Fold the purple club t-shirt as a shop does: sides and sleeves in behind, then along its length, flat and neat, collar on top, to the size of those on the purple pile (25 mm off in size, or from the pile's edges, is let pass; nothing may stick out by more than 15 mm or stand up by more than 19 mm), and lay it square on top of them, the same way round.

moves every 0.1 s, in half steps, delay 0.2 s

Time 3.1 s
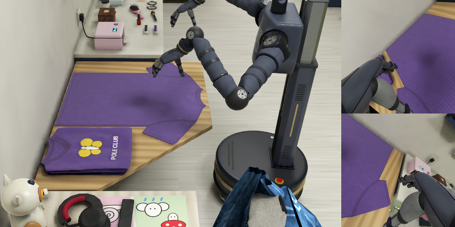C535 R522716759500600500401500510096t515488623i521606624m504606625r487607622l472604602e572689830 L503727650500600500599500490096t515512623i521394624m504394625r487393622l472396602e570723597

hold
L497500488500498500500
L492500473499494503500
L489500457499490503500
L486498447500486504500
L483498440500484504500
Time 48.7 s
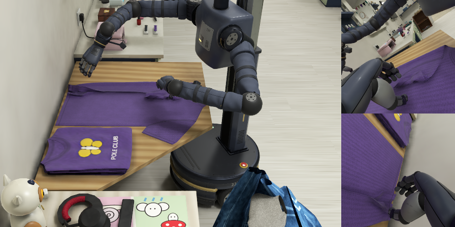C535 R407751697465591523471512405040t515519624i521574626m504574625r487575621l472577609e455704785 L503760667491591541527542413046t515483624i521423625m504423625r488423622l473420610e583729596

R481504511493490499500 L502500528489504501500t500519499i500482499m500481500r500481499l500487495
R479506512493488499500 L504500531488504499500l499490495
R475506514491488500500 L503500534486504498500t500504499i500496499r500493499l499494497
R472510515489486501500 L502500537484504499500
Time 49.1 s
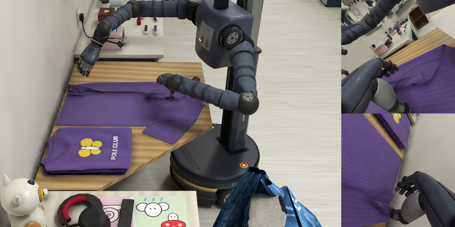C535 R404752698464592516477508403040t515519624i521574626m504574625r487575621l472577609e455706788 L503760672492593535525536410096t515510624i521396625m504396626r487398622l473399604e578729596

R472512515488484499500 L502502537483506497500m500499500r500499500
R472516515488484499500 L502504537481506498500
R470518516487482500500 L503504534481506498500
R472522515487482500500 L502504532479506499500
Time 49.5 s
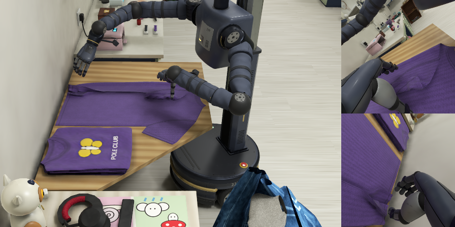C535 R398754701463593505488501401040t515519624i521574626m504574625r487575621l472577609e456710791 L504761679495597523522524405096t515512623i521397625m504394626r487393621l472396602e569730597

R474524514487482500500 L501506530479506499500
R475526514487480500500 L502508528479506497500
R475528514485480500500 L502510523479508497500
R476530511485480500500 L503510521479508497500
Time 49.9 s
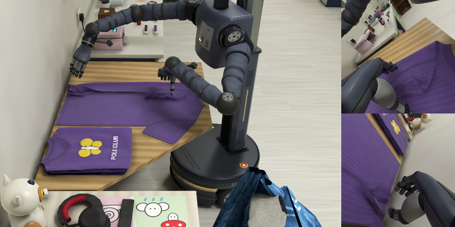C535 R392759704464593491502491400040t515519624i521574626m504574625r487575621l472577609e457717792 L504762686498600508518508402096t515512623i521397625m504394626r487393621l472395602e557731600

R480530509487480500500 L501510517479506499500
R484530508487482500500 L500510513479506499500
R485530507489482501500 L501512511481506498500
R489530505491484500500 L502512508481506498500
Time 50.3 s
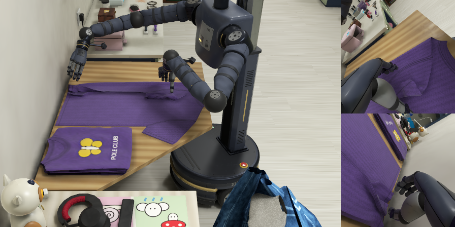C535 R387765705467591475516480403040t515519624i521574626m504574625r487575621l472577609e458724788 L504765689499600492513492401096t515512623i521397625m504394626r487393621l472395602e546731605

R490528502494492501500 L500514504483506497500
R492530502 L501514502484506499500
R494530501500500500500 L499518498485504500500
R496530500 L500522496487504500500
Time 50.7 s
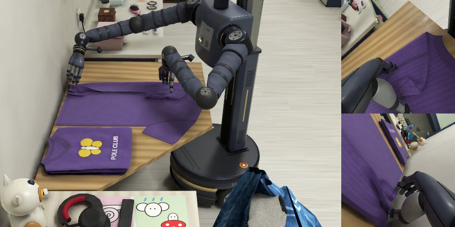C535 R385772706470589467525474407040t515519624i521574626m504574625r487575621l472577609e459727781 L504768690501598478508478403096t515512623i521397625m504394626r487393621l472395602e539730609

R496526502 L499522494488502499500
R498522501 L502520495490502498500
R498518501 L500514496493502499500
R500514500 L500510496496502500500
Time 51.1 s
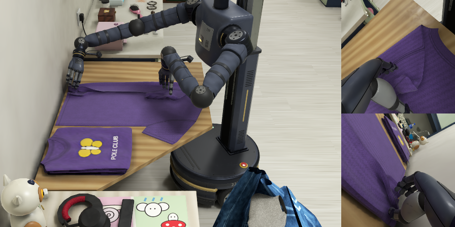C535 R384778706470589467525474407040t515519624i521574626m504574625r487575621l472577609e459729777 L504772689501595469506469405096t515512623i521397625m504394626r487393621l472395602e536731611

Rt500500501 L499506498
hold
hold
hold
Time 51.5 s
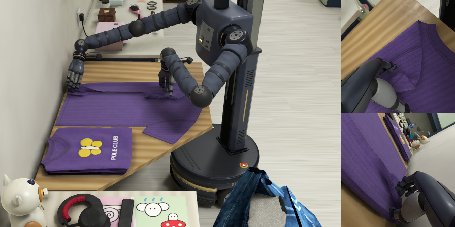C535 R384779706469589467524474407039t514520624i521574626m504574625r487575621l472577609e459729776 L505774688501594466505466406096t515512623i521397625m504394626r487393621l472395602e536731611

R498506501 L501500493
R499506503t501498501 L502502486
R500506504 L501504484
R499506507t501497500 L501504484
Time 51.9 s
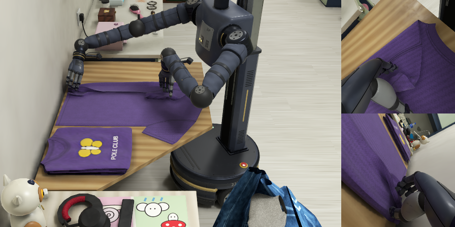C535 R383779707469589467525474407038t514521624i521574626m504574625r487575621l472577609e459729776 L505774686501594466505466406096t515512623i521397625m504394626r487393621l472395602e537731610

R498506510t501495500 L500502482
R499506512 L500500480
R499506512 L500500480
R497506512t502494501 L500500480
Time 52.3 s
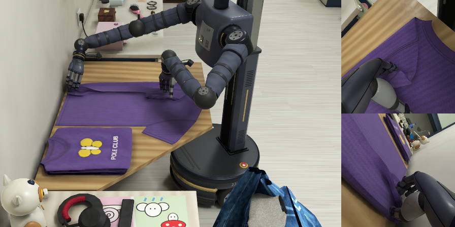C535 R383779708469589467525474407038t514522624i521574626m504574625r487575621l472577609e459729777 L505775683500594466505466406096t515512623i521397625m504394626r487393621l472395602e540730607

R497504512 L500500480
R497504512t502493501 L501502479
R498506514t502494500 L501502478
R498506514t503494500 L499500478
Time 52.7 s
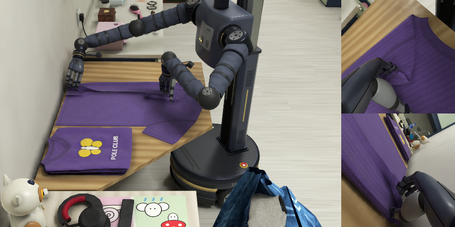C535 R383779710469589467525474407039t514520625i521574626m504574625r487575621l472577609e459729778 L505775678501594466505466406096t515512623i521397625m504394626r487393621l472395602e544729605

R499506512 L500500480
R499506512 L500500480
R499506512 L500500480
R498506510 L499500483
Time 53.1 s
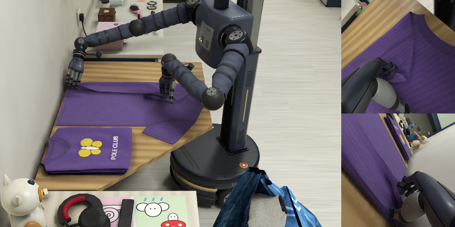C535 R382779712469589467525474407040t515519624i521574626m504574625r487575621l472577609e459729779 L505775674500594466505466406096t515512623i521397625m504393626r487393621l472395602e548728603

R499506507 L500500485
R499506507 L500500487
L500500491
hold
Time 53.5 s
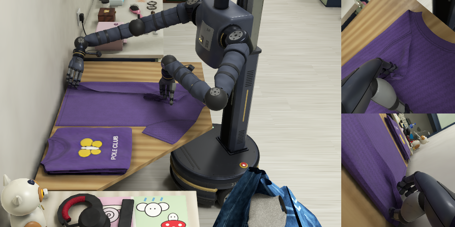C535 R382779713469589467525474407040t515519624i521574626m504574625r487575621l472577609e459729780 L505775670500594466505466406096t515512623i521397625m504393626r487393621l472395602e551727601

Rt502494501
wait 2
R499502503 L498494501
R499498503 L499486503
R499494503e497490508 L499480503
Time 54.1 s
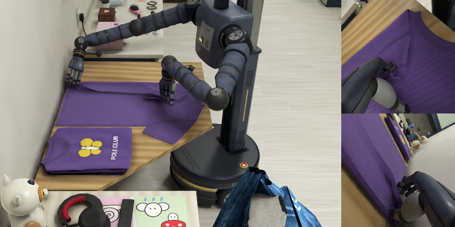C535 R382779713470589467525474407041t515518624i521574626m504574625r487575621l472577609e459729780 L505774670500594466505466406096t515512623i521397625m504393626r487393621l472395602e551727601

R499492503t501497501 L499476503
R500494496 L499476503
R502498486t499502500 L501476502t500496501i500503500m500504500r500505500l500503502
R501498479t499504499 L500480500504500500500t500489501i500511500m500512499r500512500l501509505
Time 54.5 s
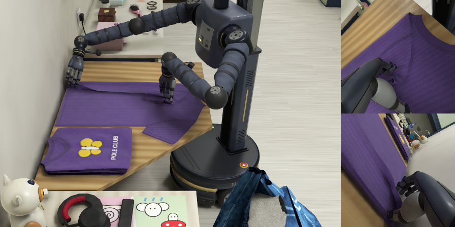C535 R382778713470589467524474407045t517514625i521574626m504574625r487575621l472577609e459728781 L505769670500594466505466406096t515512623i521397625m504393626r487393621l472395602e549725601

R501498479t499504499 L501484497510500502500t500489501m500511500r500512500
R502498477 L500486496513500505500t500487500i500507499m500512500r500512500l501509504e525492488
R503498474t499501500 L501486497516500506500t500488500i500509499m500512500r500512500l500509503e531490486
R504498470503500501500 L501486497517500503500t500488500i500512500m500512500r500512500l500509502
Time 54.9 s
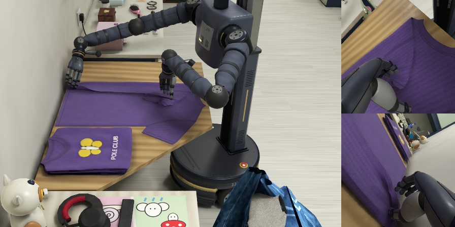C535 R383778709470589467524474407041t516518625i521574626m504574625r487575621l472577609e459727777 L505766670499596472505472404077t515499624i521408625m504406625r487407621l473405607e552724599

R503498468505502502500 L500488496517502503500t500488500i500511500m500512500r500512500l500512501
R505498463505502502500 L500490496515502504500t500489500i500512500m500512500r500512500l500512500
R504498461508504503500 L500492496515500504500t500490500i500505500m500510500r500505500l500510500
R504498461508504503500 L500494496515500504500t500498500i500505500m500505500r500505500l500504500
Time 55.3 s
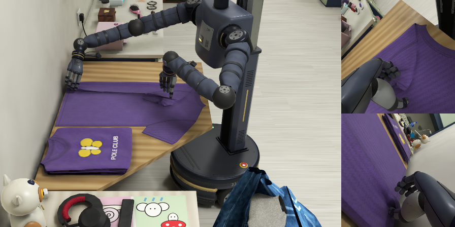C535 R383777702469590470524477406040t515519625i521574626m504574625r487575621l472577609e458727773 L505763670496599484505484401047t515484624i521423625m504422625r487423622l473420609e559723597

R504496467508504503500 L501496493513500505500t500498500i500503500m500503500l500503500
R507496477507506501500 L500496496512500503500t500498500
R507494486507508501500 L500498496511500504500t501486497i500507498m500504499l500501500
R507490492506510499500 L499500498510500502500t500496500i500503500m500501500
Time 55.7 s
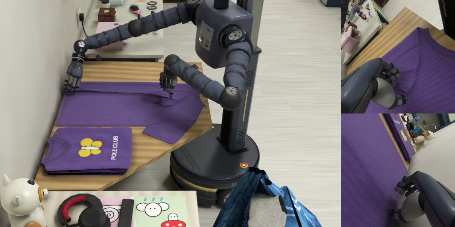C535 R384777695466591477521483404040t515519625i521574626m504574625r487575621l472577609e458725769 L505762669493600494505495400036t515480624i521428625m504428625r488428622l473426609e565723596

R512484492506512499500 L501500497507500501500t500502500i500499500m500499500
R516480492506512499500
R519478493505512497500
R520476495505510497500
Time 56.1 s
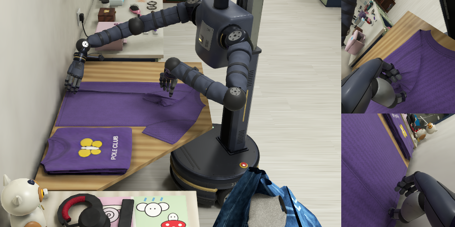C535 R387774693465592484512488401040t515519625i521574626m504574625r487575621l472577609e457724774 L505762669491600500505500400033t515477624i521430625m504429625r488428622l473426609e567723595

R521474497504510500500e493474528
R521470497504510500500e492468526
R522470496505510497500
R522470496505510497500
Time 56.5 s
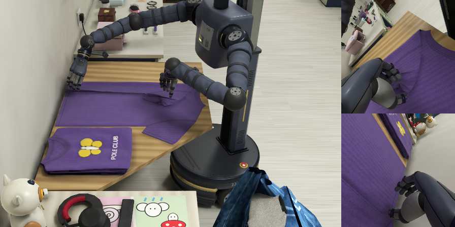C535 R391768693465593491504492400040t515519625i521574626m504574625r487575621l472577609e456718780 L505762669492600500505500400034t515478624i521429625m504428625r488428622l473426609e567723595

R522470499504508498500
R522470499504508498500
R520472500504508498500
R517476499504506500500
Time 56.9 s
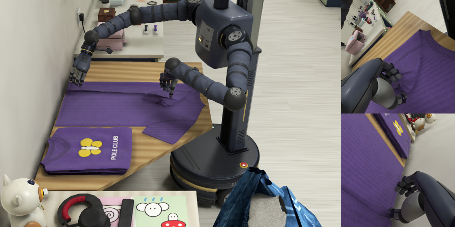C535 R396762692466594496497495400040t515519625i521574626m504574625r487575621l472577609e455713783 L505762669492600499505500400034t515478624i521429625m504428625r488428622l473426609e567723595

R515480500503504501500
R509486500
R503496501
hold
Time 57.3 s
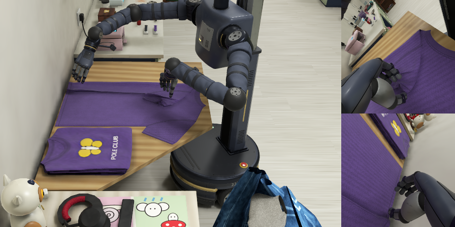C535 R399758692465594499494497400040t515519625i521574626m504574625r487575621l472577609e455710785 L505762669492600499505500400034t515478624i521429625m504428625r488428622l473426609e567723595

hold
L498502501
L494506501
L490512502502502499500
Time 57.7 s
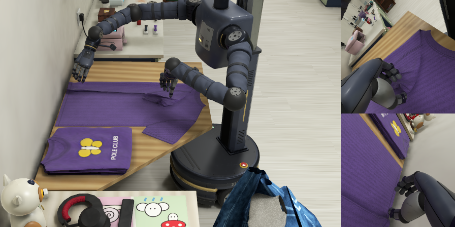C535 R399758692465594499494497400040t515519625i521574626m504574625r487575621l472577609e455710785 L505762669492600499505500400034t515478624i521429625m504428625r488428622l473426609e567723595

R500500500 L488516503
L486520502503500501500
L485524500
L486526502
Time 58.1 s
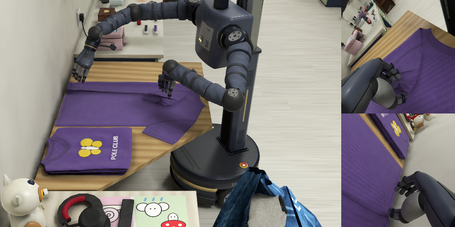C535 R399758692465594499494497400040t515519625i521574626m504574625r487575621l472577609e455710785 L502765669492600501505501400034t515478624i521429625m504428625r488428622l473426609e565725596

L487528501503500501500
L492530502
L496532500
L500530500
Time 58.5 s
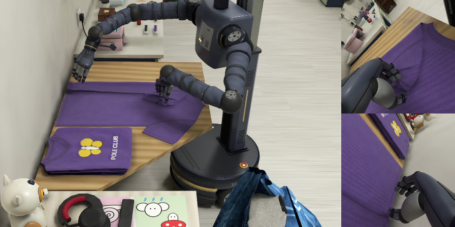C535 R399758692465594499494497400040t515519625i521574626m504574625r487575621l472577609e455710785 L500772670491600502505503400034t515478624i521429625m504428625r488428622l473426609e565729597

L500528500
L500526500
L500520500
L501514502
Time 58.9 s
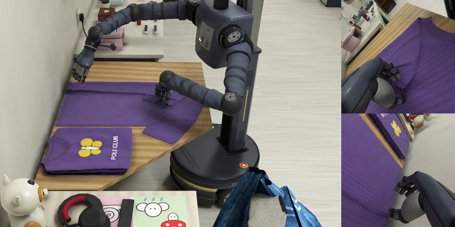C535 R399758692465594499494497400040t515519625i521574626m504574625r487575621l472577609e455710785 L500778670491600502505503400034t515478624i521429625m504428625r488428622l473426609e565731598

L501510502
L500506500
hold
hold
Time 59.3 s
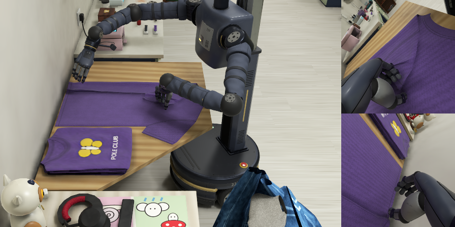C535 R399758692465594499494497400040t515519625i521574626m504574625r487575621l472577609e455710785 L500780670491600502505503400034t515478624i521429625m504428625r488428622l473426609e565732598

hold
L501500502t500496500i500504500m500505500r500505500l500505500
L501502506
L501502506m500505500r500505500l500505500
L501500506t500497500i500504500m500505500r500505500l500505500
L501500506t500497500m500504500r500505500l500505500
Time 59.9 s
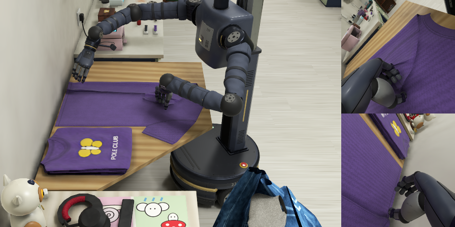C535 R399758692465594499494497400040t515519625i521574626m504574625r487575621l472577609e455710785 L500781671491600502505503400027t515474624i521432625m504433625r488433622l472430609e565732599

L499500507t500497500i500503500m500505500r500505500l500505500
Lt500497500i500504500m500505500r500505500l500505500
L500500504t500497500m500505500r500505500l500505500
L501500506t500496500i500503500m500505500r500505500l500505500
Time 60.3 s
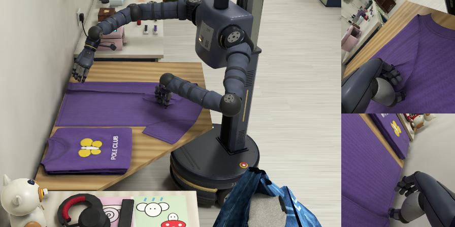C535 R399758692465594499494497400040t515519625i521574626m504574625r487575621l472577609e455710785 L499781672491600502505503400019t515471624i520437625m504438625r488439622l472437609e564733599

L501500506t500496500i500504500m500505500r500505500l500505500
L501500506t500496500m500505500r500505500l500505500
L501500506t500496500i501503500m500505500r500505500l500506500
Lt500496500i501504500m500505500r500505500l500506500
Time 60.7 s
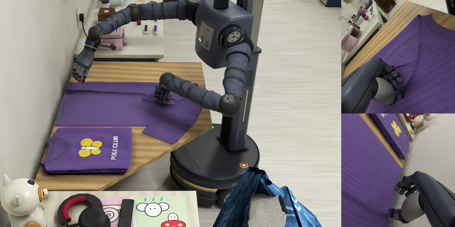C535 R399758692465594499494497400040t515519625i521574626m504574625r487575621l472577609e455710785 L500781673491600502505503400009t515467624i520441625m504445625r487445622l472443609e564733599

Lt500496500m500505500r500505500l501505500
Lt500496500i500504500m500505499r500504500
Lt499495500i500504500
Lt499494500i500505500m500503499
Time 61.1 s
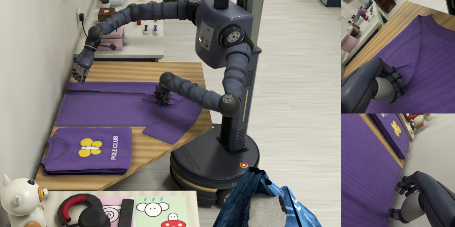C535 R399758692465594499494497400040t515519625i521574626m504574625r487575621l472577609e455710785 L500781674491600502505503400001t516463624i521445625m504450626r487451622l472450610e563733599

Lt499493499i500506499
Lt500497499i499507498
Lt501483494i499509497m501506497
Lt503469486i498515493m501509495
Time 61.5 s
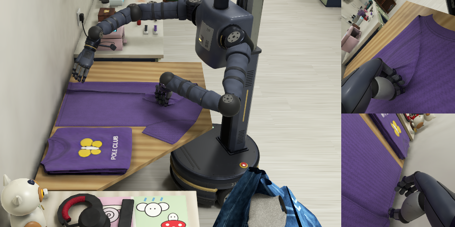C535 R399758692465594499494497400040t515519625i521574626m504574625r487575621l472577609e455710785 L500781674491600502505503400000t515463626i522448626m504450626r487453622l473451609e563733599

Lt505459479i497520490m501512494
Li497520490m501511494
hold
hold
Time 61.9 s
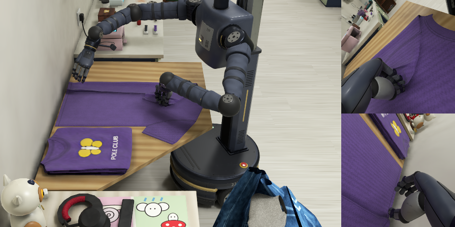C535 R399758692465594499494497400040t515519625i521574626m504574625r487575621l472577609e455710785 L500781673491600502505503400000t516460625i523447626m507453625r487453622l473451609e563733599

hold
L500498500504502500500
L501494497507502501500
L503490496509504500500
L505486496513506500500
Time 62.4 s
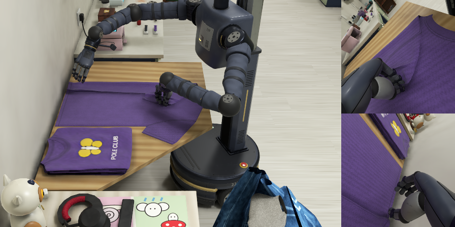C535 R399758692465594499494497400040t515519625i521574626m504574625r487575621l472577609e455710785 L500780673491600504504505400000t516460625i522447626m507453626r487453622l473451609e564733599

L504486494516506501500
L504488489518506500500e517492494
L507494490519508502500
L507498488520508504500
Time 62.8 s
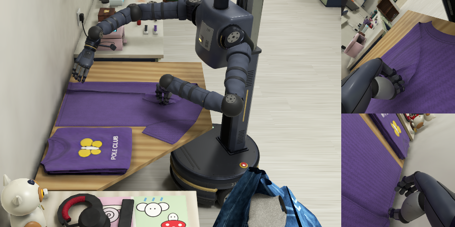C535 R399758692465594499494497400040t515519625i521574626m504574625r487575621l472577609e455710785 L500777673491598515500515401000t516460625i521447626m507453625r487453622l473451609e567732598

L509500487520508504500
L509502487519510502500
L511504486519510502500
L510504484517508503500
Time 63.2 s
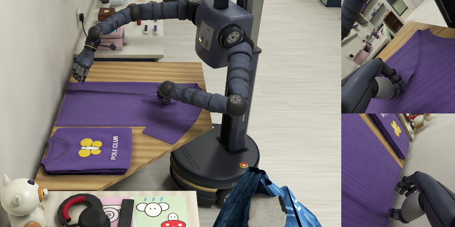C535 R399758692465594499494497400040t515519625i521574626m504574625r487575621l472577609e455710785 L502777671490595530493529405000t516459625i521446626m507453625r487453622l473451609e572733598

L508504485515508504500
L507502488514508502500
L507504490512506501500
L506504493507504501500
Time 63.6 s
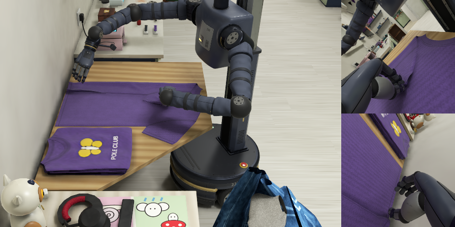C535 R399758692465594499494497400040t515519625i521574626m504574625r487575621l472577609e455710785 L504777668490590542486540410000t516459625i521446626m507453625r487453622l473451609e575735599

hold
hold
hold
hold
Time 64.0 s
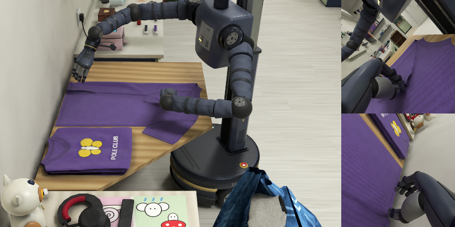C535 R399758692465594499494497400040t515519625i521574626m504574625r487575621l472577609e455710785 L505778667491588546484545412000t516459625i521446626m507453625r487453622l473451609e575736599

R505498502501502497500t500504500i500495500m500496500r500497500l500496500 L501498497t504463480
R513496505t500506500i500494500m500495500r500495500l500495500 Lt502473486i498514494m497505496r500496500l499496500
R519492509499502498500m500495500l500495500 L500496496t500494496i499498499m497492499r499486501l499491501
R522492510499504498500t500504499i500497499m500499499r500496500l500497500 Lt499512499i500489499m498482500r499483501l499484500
R523492511498504496500t501513497i499492498m500496499 L501496497t499517501i501488499r500482501l500486500
